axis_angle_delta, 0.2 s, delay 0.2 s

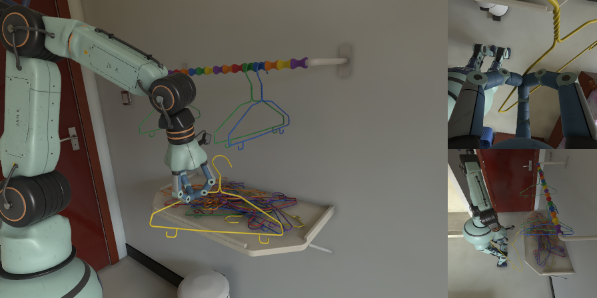R 200 -313 209, 15 6 -99, -37 -92 -11, 1, tips 0 -9 133, 7 6 133, -5 5 134. Base. Camera -210 -760 490, 74 62 -27, 62 -78 -7

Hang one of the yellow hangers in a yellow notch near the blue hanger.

position: -2.5 -7.0 2.7; rotation: -0.64 0.15 0.75 16.8; gripper: 0.0; thumb: 0.0 0.3 -0.2; index: -0.4 -0.4 -0.3; middle: 0.3 -0.5 -0.4
base: 0.0 0.0 0.0
